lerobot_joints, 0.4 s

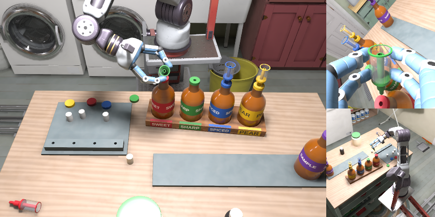R joints 35 23 106 60 87 -3, 779 -82 283, 27 86 -43, 66 -49 -57, 22, tips 18 -19 145, 18 19 146, -18 20 145, -18 -20 145. Torso joints 399. Base. Camera 1468 -141 862, -68 6 -73, 8 100 1
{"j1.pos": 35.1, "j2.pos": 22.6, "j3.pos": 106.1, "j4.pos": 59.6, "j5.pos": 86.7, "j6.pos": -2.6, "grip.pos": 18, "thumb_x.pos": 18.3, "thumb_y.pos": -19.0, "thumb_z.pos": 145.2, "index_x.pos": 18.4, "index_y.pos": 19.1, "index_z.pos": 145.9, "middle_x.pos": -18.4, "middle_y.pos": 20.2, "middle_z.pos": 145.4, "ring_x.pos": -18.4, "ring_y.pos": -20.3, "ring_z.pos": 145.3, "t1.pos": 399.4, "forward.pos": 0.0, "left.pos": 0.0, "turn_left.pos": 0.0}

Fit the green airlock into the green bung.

{"j1.pos": 32.5, "j2.pos": 19.8, "j3.pos": 118.6, "j4.pos": 68.4, "j5.pos": 88.7, "j6.pos": -36.1, "grip.pos": 6, "thumb_x.pos": 18.3, "thumb_y.pos": 3.1, "thumb_z.pos": 135.1, "index_x.pos": 18.4, "index_y.pos": -14.4, "index_z.pos": 128.6, "middle_x.pos": -18.4, "middle_y.pos": -13.2, "middle_z.pos": 128.4, "ring_x.pos": -18.4, "ring_y.pos": 13.2, "ring_z.pos": 128.4, "t1.pos": 399.4, "forward.pos": 0.0, "left.pos": 0.2, "turn_left.pos": 0.0}
